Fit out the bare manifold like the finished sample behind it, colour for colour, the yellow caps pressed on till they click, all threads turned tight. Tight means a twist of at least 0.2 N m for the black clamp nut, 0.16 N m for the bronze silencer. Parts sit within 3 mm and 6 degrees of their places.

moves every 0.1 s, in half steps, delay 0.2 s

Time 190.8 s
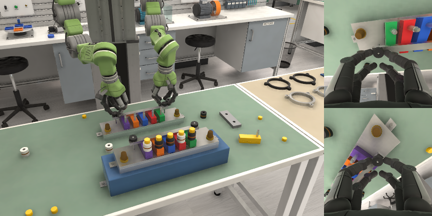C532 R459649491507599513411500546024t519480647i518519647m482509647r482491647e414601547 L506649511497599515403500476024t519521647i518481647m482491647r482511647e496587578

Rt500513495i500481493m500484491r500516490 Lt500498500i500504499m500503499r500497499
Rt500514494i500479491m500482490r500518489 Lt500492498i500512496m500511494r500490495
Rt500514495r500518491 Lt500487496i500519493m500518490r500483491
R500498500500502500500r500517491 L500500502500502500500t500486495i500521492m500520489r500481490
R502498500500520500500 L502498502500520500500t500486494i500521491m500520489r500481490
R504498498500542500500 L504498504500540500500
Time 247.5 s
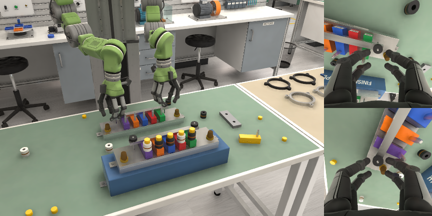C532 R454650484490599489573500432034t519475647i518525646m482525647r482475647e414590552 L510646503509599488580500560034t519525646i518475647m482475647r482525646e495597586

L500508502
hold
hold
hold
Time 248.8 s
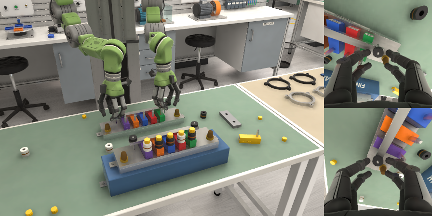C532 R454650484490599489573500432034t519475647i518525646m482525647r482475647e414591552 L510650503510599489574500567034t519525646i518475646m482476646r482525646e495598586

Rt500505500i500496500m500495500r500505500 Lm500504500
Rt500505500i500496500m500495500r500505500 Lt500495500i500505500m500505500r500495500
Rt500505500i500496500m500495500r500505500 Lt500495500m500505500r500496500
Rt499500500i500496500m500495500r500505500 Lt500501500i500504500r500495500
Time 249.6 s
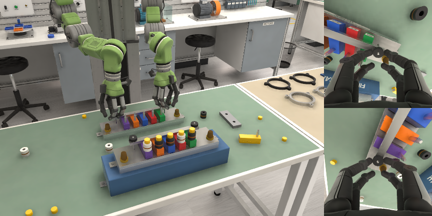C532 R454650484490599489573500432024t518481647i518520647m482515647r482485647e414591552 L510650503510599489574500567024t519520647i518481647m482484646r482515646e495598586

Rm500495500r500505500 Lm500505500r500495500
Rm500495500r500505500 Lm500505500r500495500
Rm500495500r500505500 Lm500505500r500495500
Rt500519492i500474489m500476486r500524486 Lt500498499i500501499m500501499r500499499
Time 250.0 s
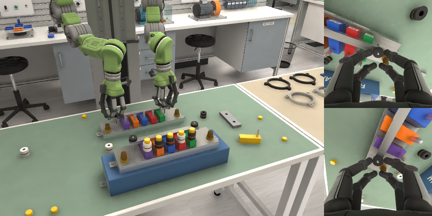C532 R454650484490599489573500432025t519480647i518521646m482509647r482491647e414591552 L510650503510599489574500567024t519520647i518480646m482490647r482510647e495598586

Rt500536479i500453470m500457464r500543464 Lt500480492i500526489m500524486r500476486
Rt500545467i500444451m500449443r500551443 Lt500464480i500547470m500543464r500457464
Ri500445452m500450445r500550445 Lt500456468i500556451m500550445r500450445
Ri500446453m500450446r500550446 Lt499461473i500552459m500547454r500453454
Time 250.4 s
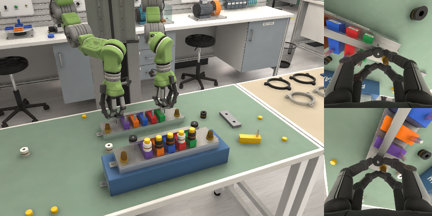C532 R454650484490599489573500432018t518484646i518518645m482505645r482496645e414591552 L510650503510599489574500567020t519518646i518482646m482495645r482505645e495598586

R500496502498506498500t500542469m500451447r500549447 L498498500498504500500t499458469i500554452m500549448r500451448
R500496502500516498500 L498496500498514500500t499459470r500452449
R498496502500526500500 L496496498500524500500
R498496504500536500500 L496496496500534500500
R496496502500536500500 L496496494500534500500
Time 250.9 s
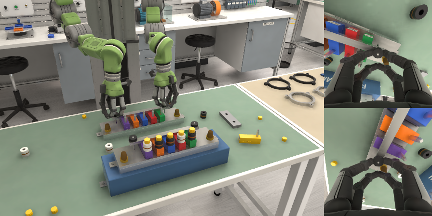C532 R454650484490599490570500429017t517484645i518518645m482504645r482496645e413591552 L510650504510599488577500564017t519516645i518483645m482496644r482504644e495599587

R494496500500526500500 L498496494500526500500
R494496498500516500500 L498496496500516498500
Lt498461472
hold
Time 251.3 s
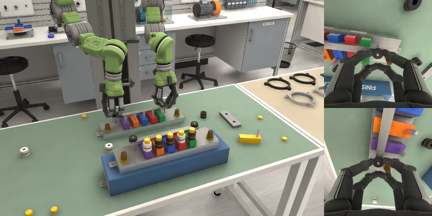C532 R454650485488599492553500415017t517485645i518518645m482504645r482496645e414589551 L509650503506599487589500546017t520515644i518483645m482496644r482504644e495599587

L500496496498502500500
hold
hold
Rt501523488i499466482m500468478r500532478
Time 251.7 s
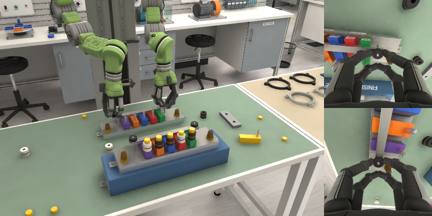C532 R454650485488599493551500414017t517485645i518518645m482504645r482496645e414589551 L509650503507599487590500544017t520515645i518483645m482496644r482504644e495599587

Rt500499500i500499500m500499500r500501500
Ri500501500m500501500r500499500
Rt500499500i500501500m500501500r500499500
Rt500500499i500501499m500501499r500499499
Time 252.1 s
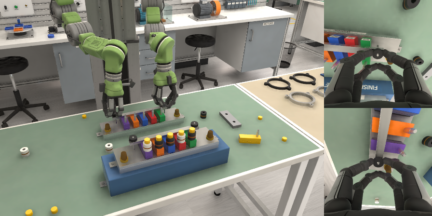C532 R454650485488599493550500414018t518484645i518518646m482505645r482495645e414589551 L509650503506599486590500543017t519515645i518483645m482496644r482504644e495599587

R498500500t500499499i500501499m500501499r500499499
Rt500491500i500508500m500512500r500488500
Rt500489501i500509501m500516501r500484501
Rt501491501i500507501m500515501r500485501
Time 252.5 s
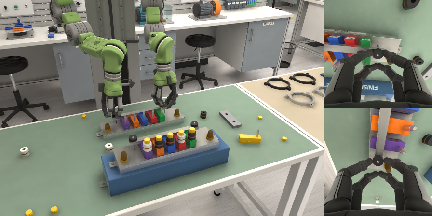C532 R453650485487599493550500413023t518481645i518521645m482507646r482493646e414589550 L509650503506599486590500543016t519515645i518483645m482496644r482504644e495599587

Rt501498501i500502501
R500498500500496500500t501503501i500498501
R500494498500486500500i500496500m500502500r500498500
R500494498500474500500t500503500i500497500
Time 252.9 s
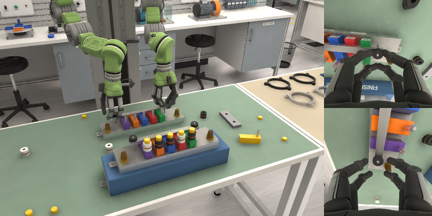C532 R453650485487599493550500413041t518471646i518528646m482522646r482478646e414589550 L509650503506599487590500543017t519515645i518483645m482496644r482504644e495599587

R502498498500466500500
R502502496500466500500
R500504498500474500500
R500504498500486500500
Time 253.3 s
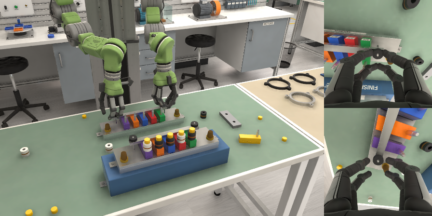C532 R453649484488599491561500421035t519475647i518526646m482524646r482476646e414589551 L509650503506599487590500543016t519515645i518483645m482496644r482504644e495599587

R500502500
hold
Li501554451
hold
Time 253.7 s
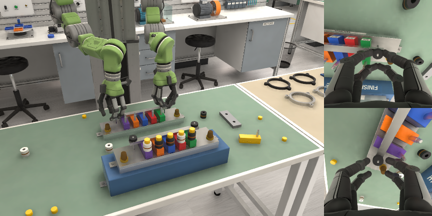C532 R454650484490599489573500432034t519475646i518525646m482525646r482475646e414590551 L509650503506599486590500543016t519515645i518483645m482496644r482504644e495599587

Rt500504500i500495500m500496500r500504500
hold
Rt500504500i500495500m500496500r500504500 Lt499461473i501554452
Rt500504500i500495500m500496500r500504500
Rt500504500i500495500m500496500r500504500
Rt500504500i500500499m500496500r500504500
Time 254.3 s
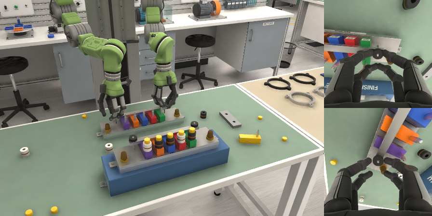C532 R454650484490599489573500432027t519478646i518522646m482522646r482478646e414590552 L509650503506599487590500543016t519515645i518483645m482496644r482504644e495599587

Rt500499500i500501499m500496500r500504500
Rt500499500i500501500m500496501r500504501
Rm500496500r500504500
Rm500495500r500505500
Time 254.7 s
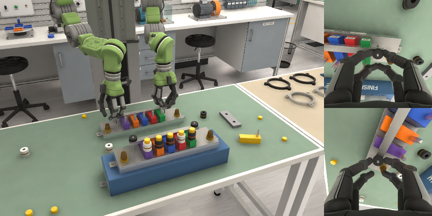C532 R454650484490599489573500432023t519481647i518521646m482517646r482483646e414590552 L509650503506599487590500543016t519515645i518483645m482496644r482504644e495599587

Rm500494500r500506500
Li501554452
Rm500495500r500505500 Li501554452
Rm500494500r500506500 Li501554451
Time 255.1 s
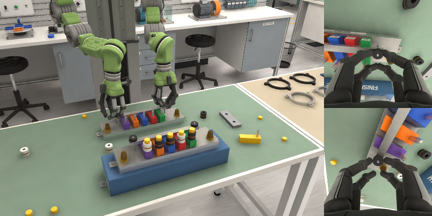C532 R454650484490599489573500432025t519480647i518521647m482512647r482488647e414590552 L509650503506599487590500543016t519515645i518483645m482496644r482504644e495599587

Rt500509497i500487495m500488494r500512494 Li501554451
Rt500527487i500462480m500466476r500534476 Li501554451
Rt500503499i500494498m500494497r500506497 Li501554451
Rt500520491i500470486m500471482r500529482 Li501554451
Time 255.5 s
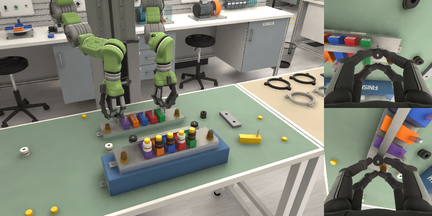C532 R454650484490599489573500432024t519481647i518521647m482507647r482493647e414590552 L509650503506599487590500543016t519515645i518483645m482496644r482504644e495599587

Rt500535478i500451465m500454460r500546460 Li501554451
Rt500543469i500444451m500448444r500552444 Li501554451
R498498500500504500500t500542469 L500496496500506500500i501554451
R498498502500510498500i500445452m500449445 L500496494500512500500i501554451
R498498502500518498500r500551445 L498496494500520500500i501554451
